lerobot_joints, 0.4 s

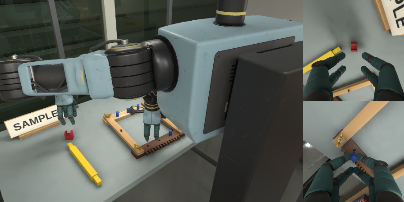R joints 60 9 -96 103 -122 87 -47, 297 54 73, 0 0 -100, 81 -58 0, 9, tips 19 -12 131, 19 14 131, -19 7 130, -19 -6 131. L joints 77 51 -95 79 -95 73 8, 529 318 109, 0 0 -100, 93 -36 1, 36, tips 19 26 131, 19 -26 131, -19 -26 131, -19 26 131. Torso joints 800. Base. Camera -305 405 641, 75 -43 -50, -50 -87 1
{"right_j1.pos": 59.8, "right_j2.pos": 9.0, "right_j3.pos": -96.5, "right_j4.pos": 103.1, "right_j5.pos": -121.7, "right_j6.pos": 86.7, "right_j7.pos": -47.5, "right_grip.pos": 8, "right_thumb_x.pos": 18.7, "right_thumb_y.pos": -11.8, "right_thumb_z.pos": 131.0, "right_index_x.pos": 18.6, "right_index_y.pos": 13.5, "right_index_z.pos": 131.4, "right_middle_x.pos": -18.6, "right_middle_y.pos": 6.6, "right_middle_z.pos": 130.3, "right_ring_x.pos": -18.6, "right_ring_y.pos": -5.5, "right_ring_z.pos": 130.7, "left_j1.pos": 76.7, "left_j2.pos": 51.3, "left_j3.pos": -95.2, "left_j4.pos": 78.9, "left_j5.pos": -95.5, "left_j6.pos": 72.7, "left_j7.pos": 8.0, "left_grip.pos": 33, "left_thumb_x.pos": 18.9, "left_thumb_y.pos": 26.5, "left_thumb_z.pos": 130.6, "left_index_x.pos": 18.6, "left_index_y.pos": -26.2, "left_index_z.pos": 130.8, "left_middle_x.pos": -18.6, "left_middle_y.pos": -26.2, "left_middle_z.pos": 131.1, "left_ring_x.pos": -18.6, "left_ring_y.pos": 26.3, "left_ring_z.pos": 130.7, "t1.pos": 800.4, "forward.pos": 0.0, "left.pos": 0.0, "turn_left.pos": 0.0}

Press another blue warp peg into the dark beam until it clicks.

{"right_j1.pos": 58.5, "right_j2.pos": 9.2, "right_j3.pos": -97.9, "right_j4.pos": 101.6, "right_j5.pos": -123.6, "right_j6.pos": 84.0, "right_j7.pos": -47.9, "right_grip.pos": 0, "right_thumb_x.pos": 18.7, "right_thumb_y.pos": -6.3, "right_thumb_z.pos": 128.7, "right_index_x.pos": 18.6, "right_index_y.pos": 2.6, "right_index_z.pos": 127.4, "right_middle_x.pos": -18.6, "right_middle_y.pos": 0.4, "right_middle_z.pos": 127.3, "right_ring_x.pos": -18.6, "right_ring_y.pos": 0.8, "right_ring_z.pos": 127.6, "left_j1.pos": 76.7, "left_j2.pos": 51.3, "left_j3.pos": -95.1, "left_j4.pos": 78.8, "left_j5.pos": -95.4, "left_j6.pos": 72.7, "left_j7.pos": 7.9, "left_grip.pos": 33, "left_thumb_x.pos": 18.9, "left_thumb_y.pos": 26.5, "left_thumb_z.pos": 130.6, "left_index_x.pos": 18.6, "left_index_y.pos": -26.0, "left_index_z.pos": 130.8, "left_middle_x.pos": -18.6, "left_middle_y.pos": -25.9, "left_middle_z.pos": 131.1, "left_ring_x.pos": -18.6, "left_ring_y.pos": 26.4, "left_ring_z.pos": 130.6, "t1.pos": 800.5, "forward.pos": 0.1, "left.pos": 0.1, "turn_left.pos": 0.0}
